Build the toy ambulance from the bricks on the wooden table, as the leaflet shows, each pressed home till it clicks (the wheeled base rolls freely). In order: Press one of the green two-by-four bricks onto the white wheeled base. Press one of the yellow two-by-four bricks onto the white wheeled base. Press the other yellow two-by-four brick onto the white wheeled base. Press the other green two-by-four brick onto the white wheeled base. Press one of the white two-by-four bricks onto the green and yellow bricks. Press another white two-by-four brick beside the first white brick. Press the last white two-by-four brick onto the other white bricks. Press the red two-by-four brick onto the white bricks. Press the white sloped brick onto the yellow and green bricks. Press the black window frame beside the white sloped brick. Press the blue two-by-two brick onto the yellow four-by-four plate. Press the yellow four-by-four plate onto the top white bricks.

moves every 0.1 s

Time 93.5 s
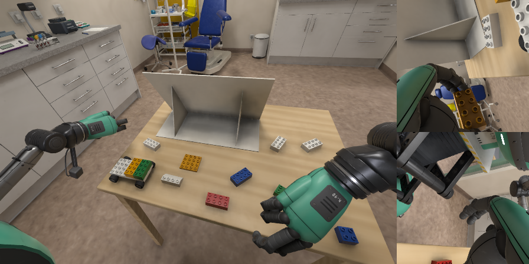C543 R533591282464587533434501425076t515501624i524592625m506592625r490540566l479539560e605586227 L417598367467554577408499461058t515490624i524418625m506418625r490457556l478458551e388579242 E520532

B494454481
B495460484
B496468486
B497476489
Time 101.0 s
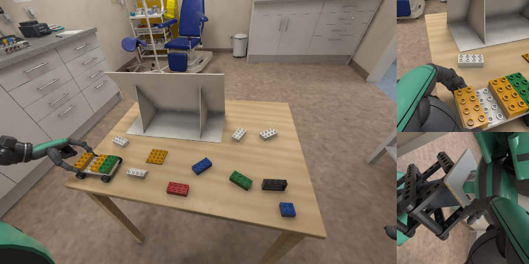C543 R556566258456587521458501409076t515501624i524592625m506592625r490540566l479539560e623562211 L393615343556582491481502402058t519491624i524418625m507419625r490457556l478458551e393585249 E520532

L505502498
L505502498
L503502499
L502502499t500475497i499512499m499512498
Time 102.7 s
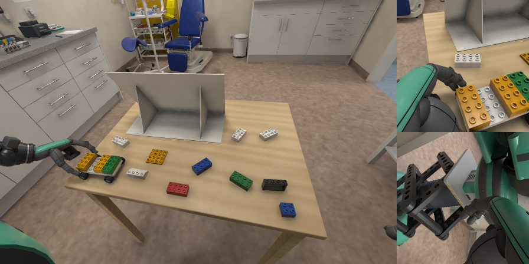C543 R556566257456587521458501409076t515501624i524592625m506592625r490540566l479539560e623562211 L395616342556582490481501402077t516499625i524408625m506406626r490461563l479461558e394586247 E520532

Lr500500502l500500501
Lm500501500r500499501
Lr500499501
L501498500t500502500i500498500m500499500r500499501
L504488499e496496497
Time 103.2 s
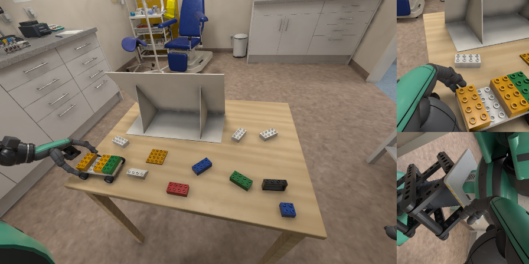C543 R556566258456587521458501409076t515501624i524592625m506592625r490540566l479539560e623562211 L395615342556582490481501402076t515498625i524408625m506407626r490460565l478461559e394586247 E520532

L510478498500501501500
L520476497501506503500
L530480496502512506500
L535487495502516507500
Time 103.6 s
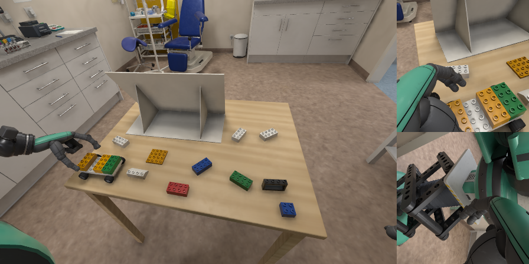C543 R556566257456587521458501409076t515501624i524592625m506592625r490540566l479539560e623562211 L401607341553584488475502403079t515500624i524406625m506406626r490460566l478461559e392583246 E520532

L537492495502517508500
L537496495503517508500
L537498495505517508500
L538499494505516507500
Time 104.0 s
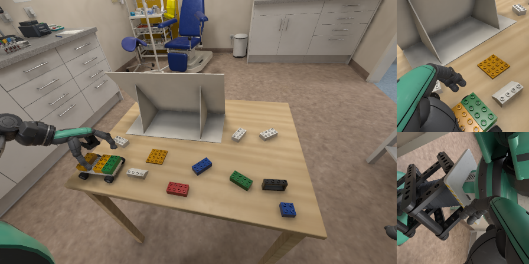C543 R556566257456587521458501409076t515501624i524592625m506592625r490540566l479539560e623562211 L418605339536591480449501414079t515500624i524406625m506406626r490460566l478461559e391582248 E520532

L538498494505516507500
L538499494505517506500
L538499494506517506500e496493509
L538499494507516506500
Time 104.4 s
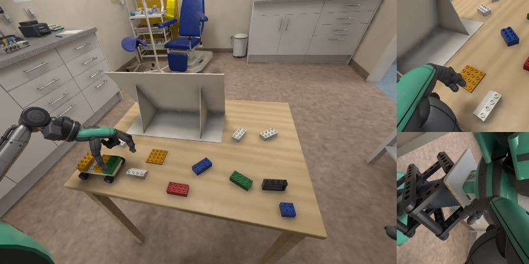C543 R556566257456587521458501409076t515501624i524592625m506592625r490540566l479539560e623562211 L432605337523595480432501427079t515500624i524406625m506406626r490460566l478461559e390580251 E520532

L537499494507516505500
L537499494507517505500
L537499493507517505500
L537499493508516504500
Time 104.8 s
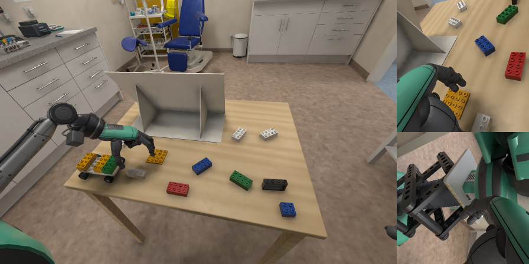C543 R556566257456587521458501409076t515501624i524592625m506592625r490540566l479539560e623562211 L450604334508599487414500449079t515500624i524406625m506406626r490460566l478461559e390577257 E520532

L537499493508516503500
L537499493508516502500
L536500493509517502500
L536500493509517502500
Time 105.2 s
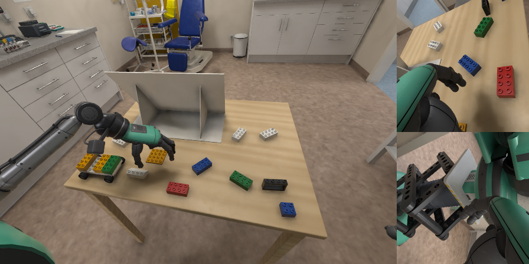C543 R556566257456587521458501409076t515501624i524592625m506592625r490540566l479539560e623562211 L465604331501600498404500471079t515500624i524406625m506406626r490460566l478461559e390574265 E520532

L537499493509517501500
L537500493509516501500
L537500493509516500500
L536501493509517499500
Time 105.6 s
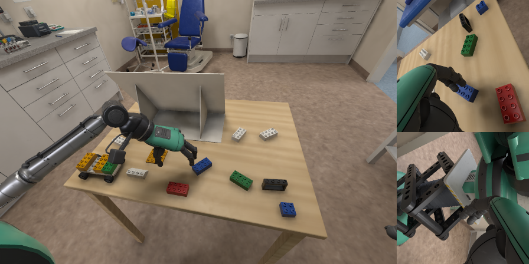C543 R556566257456588521458501409076t515501624i524592625m506592625r490540566l479539560e623562211 L481604329500599511400500496079t515500624i524406625m506406626r490460566l478461559e395576273 E520532

L536501493509517499500
L536502493509516499500
L536502493509516498500
L535503492509517497500
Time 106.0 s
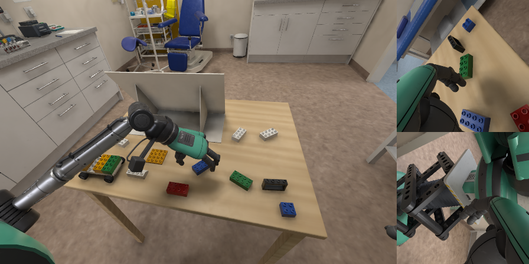C543 R556566257456587521458501409076t515501624i524592625m506592625r490540566l479539560e623562211 L497605327505597524402500520079t515500624i524406625m506406626r490460566l478461559e405582280 E520532

L534503493509517497500
L534503493509517496500
L535504493508517496500
L534506494508516496500
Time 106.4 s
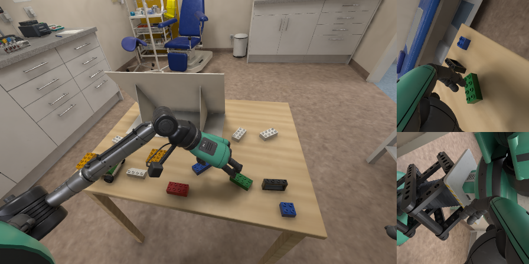C543 R556566257456587521458501409076t515501624i524592625m506592625r490540566l479539560e623562211 L512607324516593533410500544079t515500624i524406625m506406626r490460566l478461559e415587284 E520532

L533507494508516495500
L528508494506514495500
L523508495505512496500
L517508497503508497500
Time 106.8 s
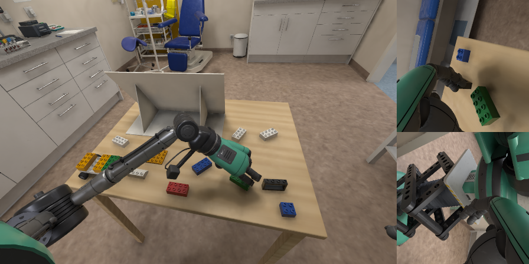C543 R556566257456587521458501409076t515501624i524592625m506592625r490540566l479539560e623562211 L525610322529588537422500562079t515500624i524406625m506406626r490460566l478461559e423590286 E520532

L511507498502504498500
L505504499
hold
hold
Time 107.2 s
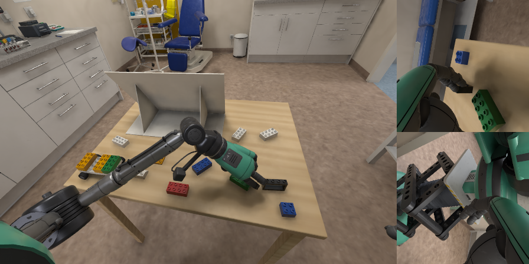C543 R556566257456587521458501409076t515501624i524592625m506592625r490540566l479539560e623562211 L528612322532587538424500565079t515500624i524406625m506406626r490460566l478461559e425591286 E520532

hold
L499506501499499500500
L498513503
L498516502500499500500
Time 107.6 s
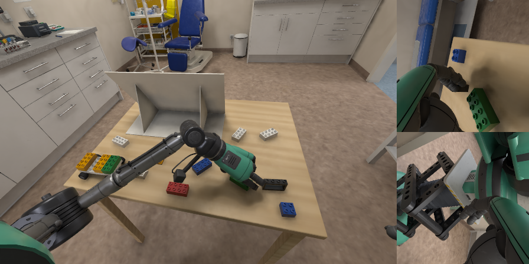C543 R556566257456587521458501409076t515501624i524592625m506592625r490540566l479539560e623562211 L528616322532587537423500564079t515500624i524406625m506406626r490460566l478461559e424592285 E520532

L498516501t500498500i500502500m500502500
L499513500t500496500i500505500m500505500
L500509500t500496500
L500504500t500496500i500505500m500505500
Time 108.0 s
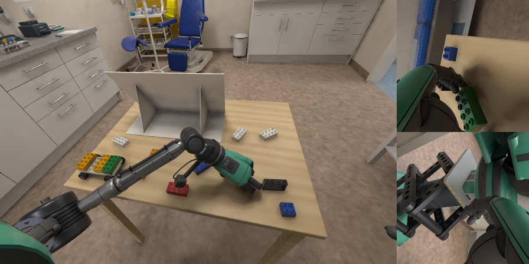C543 R556566257456587521458501409076t515501624i524592625m506592625r490540566l479539560e623562211 L527621322532587538423500564071t515497624i524411625m506411626r490460566l478461559e424593284 E520532

L500501500t500496500i500505500m500505500
Lt500496500i500505500m500505500
Lt500496500i500505500m500505500
Lt500496500i500505500m501505500
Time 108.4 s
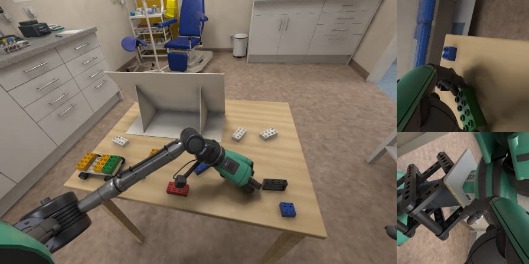C543 R556566257456587521458501409076t515501624i524592625m506592625r490540566l479539560e623562211 L527621322532587538423500564062t515493624i524416625m506416626r490460566l478461559e424593284 E520532

Lt500501500i500505500m501505500
Lt500494500i500502500m500503499
Lt501481499i499506500m499507499r500500498l501500498
L500499500t502469496i499511499m499510497r500500497
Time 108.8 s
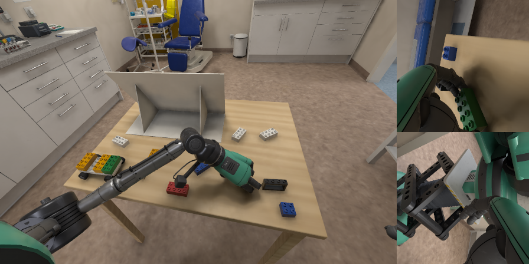C543 R556566257456587521458501409076t515501624i524592625m506592625r490540566l479539560e623562211 L527621322532587538423500564059t515492625i524418626m506418626r490460565l479461558e424593284 E520532

L500497500t502469495i499513498m500513497l501500497
L500493500t502469495i499516498m500515496r500500497
L500488500m500516497r500500497l501500498
L500484500t501470495l500500498
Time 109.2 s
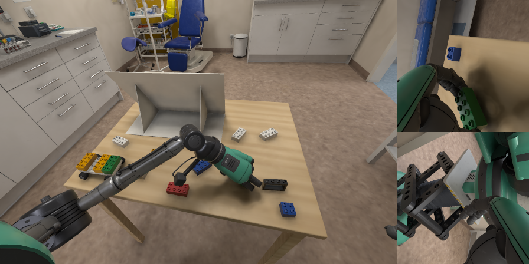C543 R556566257456587521458501409076t515501624i524592625m506592625r490540566l479539560e623562211 L527617322532587538423500564058t516491625i524418625m506418625r490460561l479461556e424592284 E520532

L499482500r500500497l500500498
L499484500
L500490500r500499497l500499498
hold
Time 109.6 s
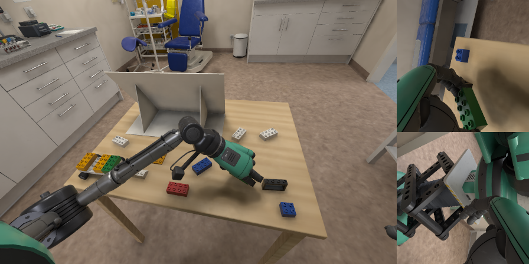C543 R556566257456587521458501409076t515501624i524592625m506592625r490540566l479539560e623562211 L527612323531587538423500564058t515491625i524418625m506418626r490460558l479460553e424591286 E520532

hold
Lr499499498l500499498
L498499500500499500500
L489497503500494500500
L479495506500488500500r500498499l500499499
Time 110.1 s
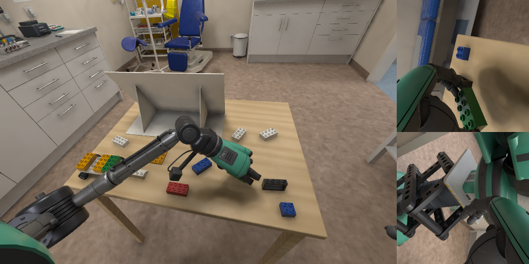C543 R556566257456587521458501409076t515501624i524592625m506592625r490540566l479539560e623562211 L524611323529587539419500559058t515491625i524418625m506418626r490459556l478459551e422590286 E520532

L471494509499484500500
L468493510500483500500
L467493511500482501500e474493485
L467493511500482501500
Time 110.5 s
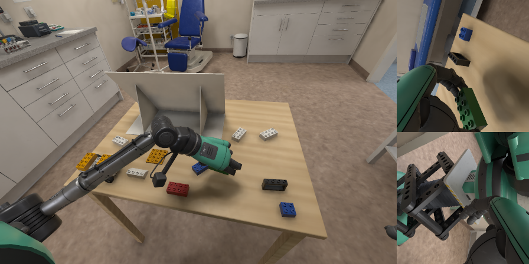C543 R556566257456587521458501409076t515501624i524592625m506592625r490540566l479539560e623562211 L510608328518587545407500537058t515491625i524418625m506418626r490457556l478458551e411588280 E520532

L467493511500482500500
L467493511500481500500
L466493510500481500500
L466494510500482500500
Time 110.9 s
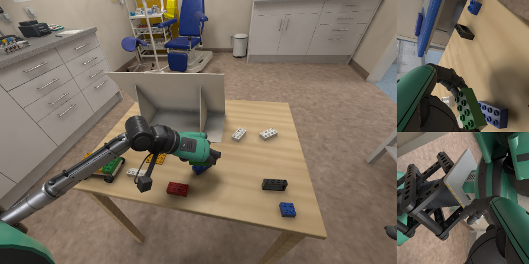C543 R556566257456587521458501409076t515501624i524592625m506592625r490540566l479539560e623562211 L495605333506587548401501510058t515491625i524418625m506418626r490457556l478458551e401582274 E520532

L466495510500482501500e482489484
L466496509500482501500e485491483
L466497508500482501500
L465497508500482501500
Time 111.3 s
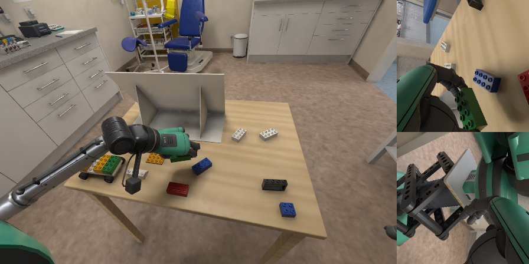C543 R556566257456587521458501409076t515501624i524592625m506592625r490540566l479539560e623562211 L482604336494587548401501487058t515491625i524418625m506418626r490457556l478458551e393578266 E520532

L465497508500481500500
L465498508500481500500
L465499507500482501500e498506479
L465500506499482501500
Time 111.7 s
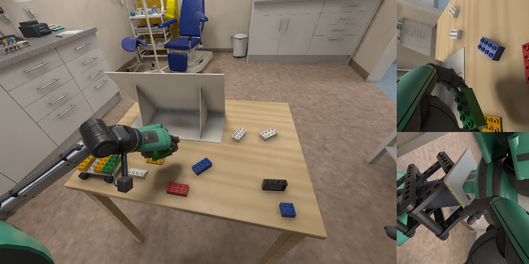C543 R556566258456587521458501409076t515501624i524592625m506592625r490540566l479539560e623562211 L465603340480588544409501458058t515491625i524418625m506418626r490457556l478458551e390578257 E520532

L465500505500481501500
L465500505500481501500t503469495
L465500505500482500500
L464501504500482500500
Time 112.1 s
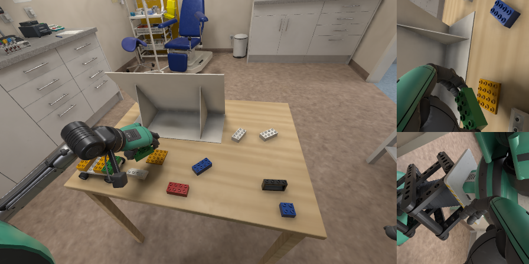C543 R556566258456587521458501409076t515501624i524592625m506592625r490540566l479539560e623562211 L449603341470588537424501435058t516491625i524418625m506418626r490457556l478458551e391581249 E520532

L464500503500482501500
L464500503500482501500
L464500502500482501500
L464500501500482500500
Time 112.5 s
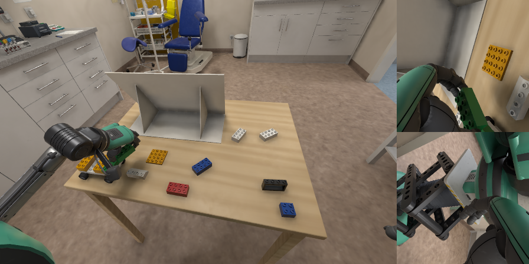C543 R556566258456587521458501409076t515501624i524592625m506592625r490540566l479539560e623562211 L433603342461588528444501417058t516491625i524418625m506418626r490457556l478458551e392584243 E520532

L464500500499481500500
L465501500499481501500
L466501500500482501500
L466501500500483501500
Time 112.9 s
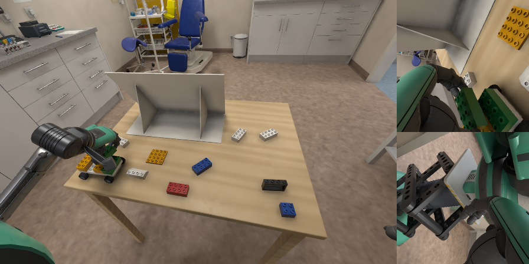C543 R556566258456587521458501409076t515501624i524592625m506592625r490540566l479539560e623562211 L418604341455588516468501405058t516491625i524418625m506418626r490457556l478458551e394586240 E520532

L470503499500485500500
L476503499500488500500
L482504499500493501500
L488504499500497501500
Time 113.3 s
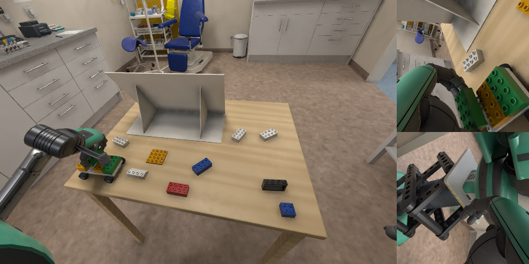C543 R556566258456587521458501409076t515501624i524592625m506592625r490540566l479539560e623562211 L408605341453588509482500402058t516491625i524418625m506418626r490457556l478458551e396587239 E520532

L494503499
Lt501469494
hold
hold
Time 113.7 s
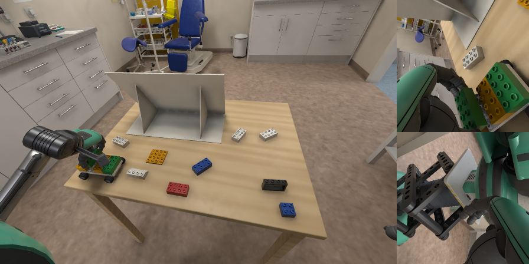C543 R556566258456587521458501409076t515501624i524592625m506592625r490540566l479539560e623562211 L407606341453588509483500402058t516491624i524418625m506418626r490457556l478458551e396588238 E520532

L501500499501500504500
L501501499502500508500
L501503499502500510500
L501503499502500510500
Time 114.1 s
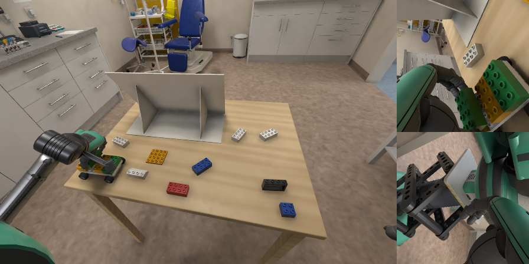C543 R556566258456587521458501409076t515501624i524592625m506592625r490540566l479539560e623562211 L407607340443582511483501402058t516491624i524418625m506418626r490457556l478458551e395587237 E520532

L501502500501500507500
hold
hold
hold
L500501500
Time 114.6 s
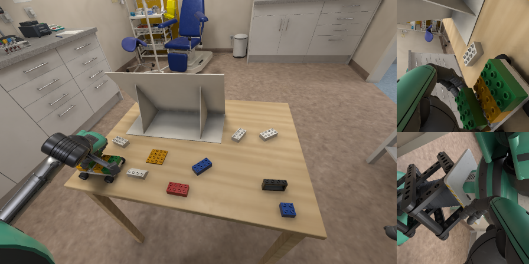C543 R556566258456587521458501409076t515501624i524592625m506592625r490540566l479539560e623562211 L407607341440579511483500402058t516491624i524418625m506418626r490457556l478458551e395586238 E520532

L500503499501501499500
L500503499
L501502499500500499500
L501501500499500498500
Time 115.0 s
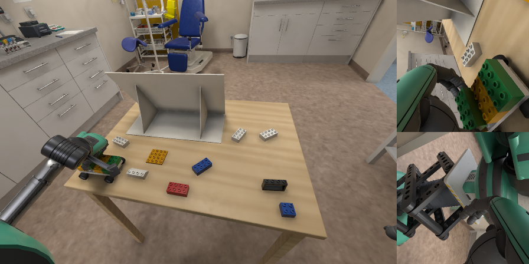C543 R556566258456587521458501409076t515501624i524592625m506592625r490540566l479539560e623562211 L407608340441580512482501402058t516491624i524418625m506418626r490457556l478458551e395587237 E520532

L500501500499500496500
L499501500499500494500
L499501500499500492500
L499502500499500493500
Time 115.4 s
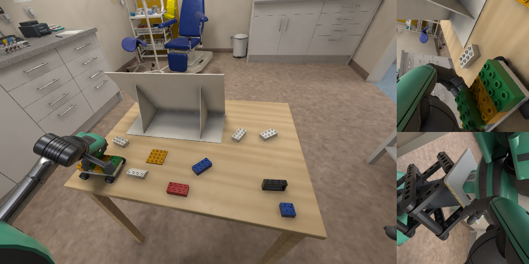C543 R556566258456587521458501409076t515501624i524592625m506592625r490540566l479539560e623562211 L407609340449585510482501402058t516491624i524418625m506418626r490457556l478458551e396588236 E520532

L499504500499500495500
L499504501500500497500
L499504501
hold
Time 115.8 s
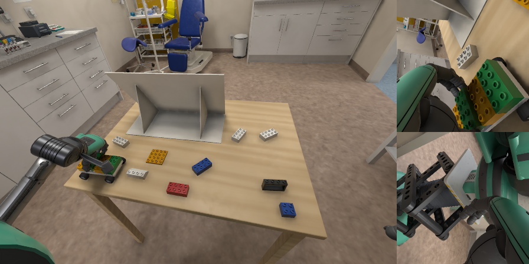C543 R556566258456587521458501409076t515501624i524592625m506592625r490540566l479539560e623562211 L407611341452587510482502402058t516491624i524418625m506418626r490457556l478458551e397588235 E520532

hold
hold
L501500499
L501501499499500500500
L500502499
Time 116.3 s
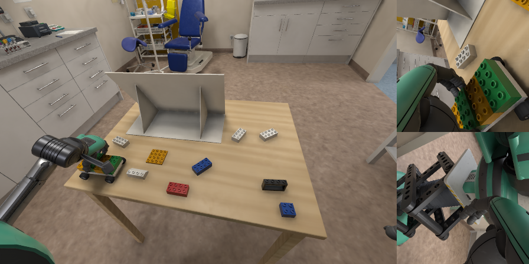C543 R556566258456587521458501409076t515501624i524592625m506592625r490540566l479539560e623562211 L407611340452587510482501402058t516491624i524418625m506418626r490457556l478458551e397588235 E520532

L500502500
L500503500
L500504500
hold
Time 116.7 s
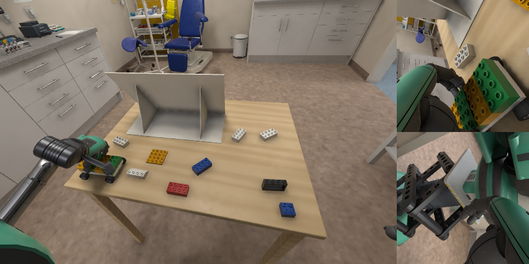C543 R556566258456587521458501409076t515501624i524592625m506592625r490540566l479539560e623562211 L407612341452587510482501402058t515491624i524418625m506418626r490457556l478458551e397589235 E520532

hold
hold
hold
hold
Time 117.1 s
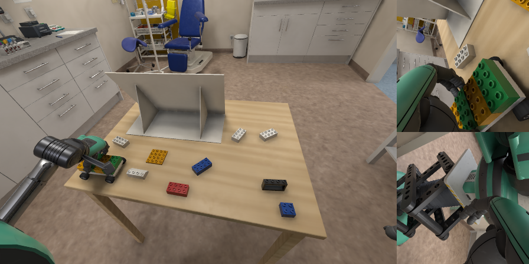C543 R556566258456587521458501409076t515501624i524592625m506592625r490540566l479539560e623562211 L407612341452587510482501402058t515491624i524418625m506418626r490457556l478458551e397589235 E520532

L500506500
L500509499t502467494i499517498m499516496
L501512499
L501514499
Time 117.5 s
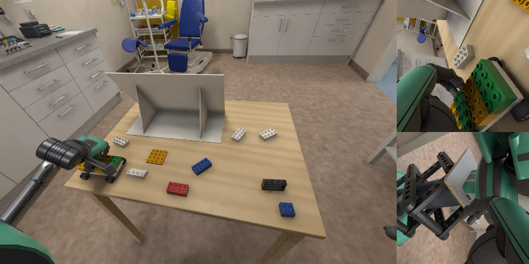C543 R556566258456587521458501409076t515501624i524592625m506592625r490540566l479539560e623563212 L408613341452587510482502402058t513491624i523418625m505418625r490457556l478458551e397589235 E520532

L500516499
L499516500
L499516500
hold
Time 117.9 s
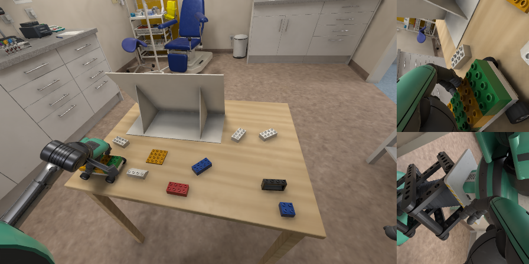C543 R556566258456587521458501409076t515501624i524592625m506592625r490540566l479539560e623563212 L408615341451587510482502402058t510491624i523419625m504419625r490457556l478458551e397589235 E520532

hold
hold
hold
L499507499
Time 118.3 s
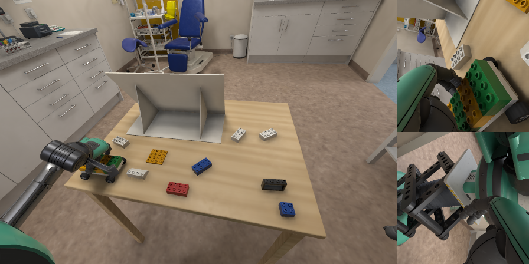C543 R556566258456587521458501409076t515501624i524592625m506592625r490540566l479539560e623563212 L408615341451587510482502402058t510491624i523419625m504419625r490457556l478458551e397589235 E520532

L499504499t505474497i499512499m501512498
L498503500t501491500i500504500m500504500
L498501500t499501500i500499500m499500500
Lt499501500i500499500m500499500
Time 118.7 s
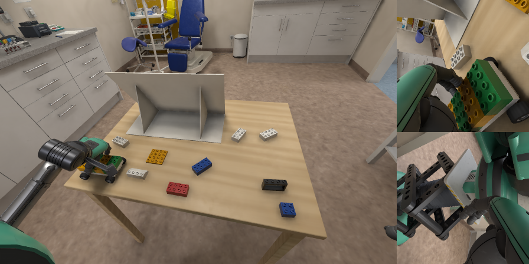C543 R556566258456587521458501409076t515501624i524592625m506592625r490540566l479539560e623562211 L408614340452587510482501402060t511493624i523418626m504418625r490457556l478458551e397589235 E520532

Lt499502500i500498500m500498500
Lt500502500i500498500m500498500
Lt501505500i500495500m500495500r500501501l500501501
Lt503506500i500492500m501492500r500501502l501503503
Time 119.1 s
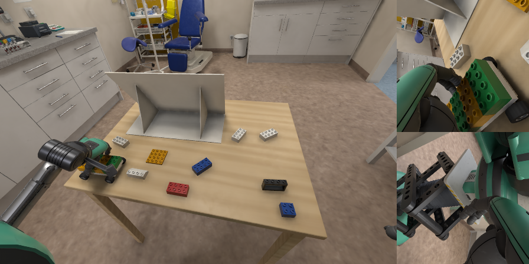C543 R556566258456587521458501409076t515501624i524592625m506592625r490540566l479539560e623562211 L408615340452587509482501402068t511497624i523413626m504413625r490458556l478458551e398589235 E520532

Lt503504500r500502506l500501504
Lt503501500m502496500r500501504l501502504
L501496500t502502500i500497500m501497500r500503504l501501506
L503485500t502501500r500502504
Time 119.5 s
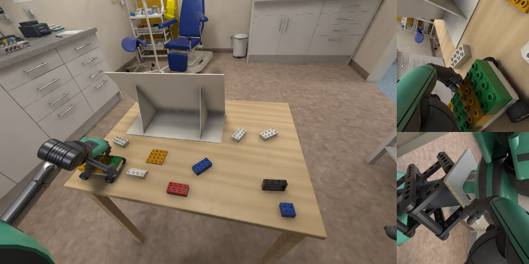C543 R556566258456587521458501409076t515501624i524592625m506592625r490540566l479539560e623562211 L408614340452587509482501402078t514500624i523407626m506407625r490460562l479461557e397589235 E520532

L510475502500501500500
L523471504500504501500e492494521
L535474506500507501500r500499501l500500501e492492528
L545483508500508501500r500499501
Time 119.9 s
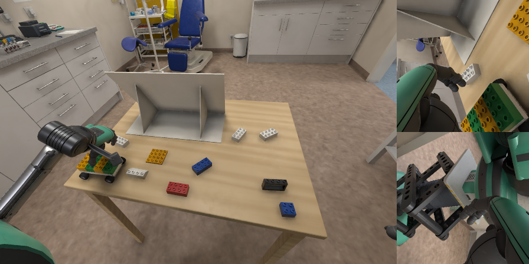C543 R556566257456587521458501409076t515501624i524592625m506592625r490540566l479539560e623562211 L419602342452587513475501403079t515500624i523406626m506406625r490461564l479461559e395587243 E520532

L550491509500509500500r500499501
L552496510500509500500r500499501
L553499510500509500500
L553500510500509500500r500500501
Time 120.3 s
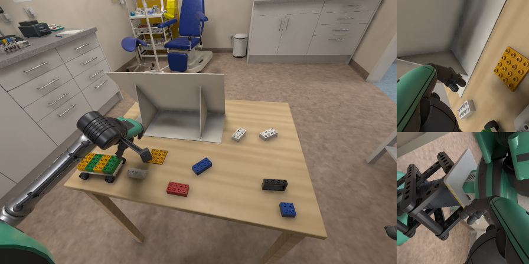C543 R556566257456587521458501409076t515501624i524592625m506592625r490540566l479539560e623562211 L439601346453586518464500407079t515500624i523406626m506406625r490460565l479461560e396585258 E520532

L553500510500509500500
L553500509501510500500
L553500509501510500500
L554499510500510499500
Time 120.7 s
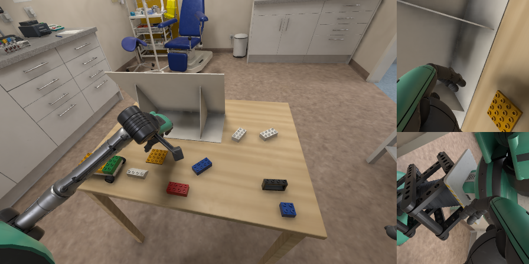C543 R556566257456588521458501409076t515501624i524592625m506592625r490540566l479539560e623562211 L464601351455586526451500413079t515500624i523406626m506406625r490460566l479461560e406588273 E520532

L554499510500510499500
L553500509501510500500
L553500509501509500500
L553499509501509500500
